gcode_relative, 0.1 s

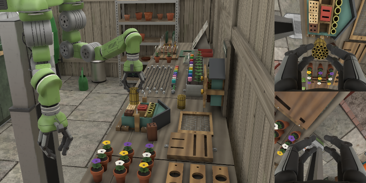R 293 -573 208, 1 1 -100, -71 -71 -1, 20, tips 19 -18 147, 18 18 147, -18 18 146, -18 -18 147. L 455 -10 242, 0 -1 -100, 100 5 0, 32, tips 19 23 146, 18 -25 146, -18 -24 146, -18 24 146. Base. Camera 753 -1432 771, -18 92 -35, 98 18 -3

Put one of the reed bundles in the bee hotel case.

T1 G91 G1 X0.0 Y0.0 Z0.0 A0.0 B0.0 C0.0 S20.1
T2 G91 G1 X4.2 Y13.9 Z-11.4 A0.0 B0.1 C-1.0 S17.4
